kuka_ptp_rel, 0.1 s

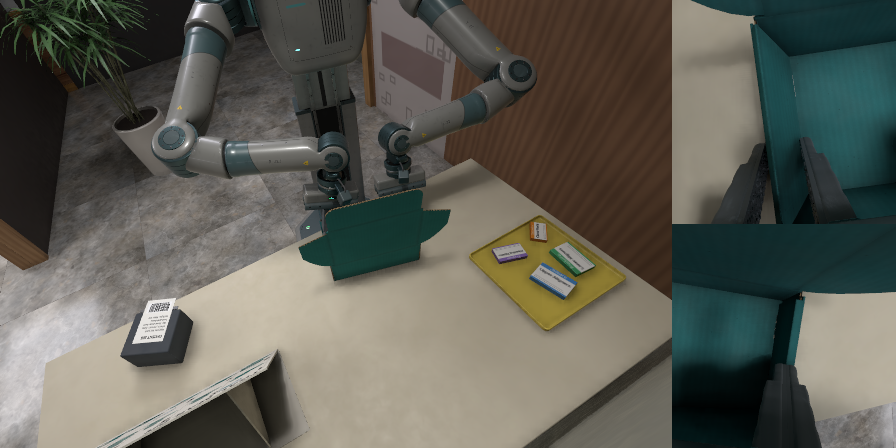R joints 67 23 -90 103 60 -97 79, 549 -110 93, 8 -22 -97, 1 -98 22, 0. L joints 54 32 -87 114 40 -85 83, 521 112 36, 26 0 -97, 1 -100 0, 33. Torso joints 830. Base. Camera 1138 -107 790, -67 3 -74, 20 97 -14

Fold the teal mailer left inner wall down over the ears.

R: PTP_REL {A1 0.82, A2 0.30, A3 0.60, A4 1.13, A5 0.96, A6 -1.04, A7 0.33}
R: GRIP(0.3)
L: PTP_REL {A1 0.30, A2 -0.71, A3 -0.62, A4 -0.22, A5 -0.46, A6 -1.70, A7 0.30}
L: GRIP(9.5)
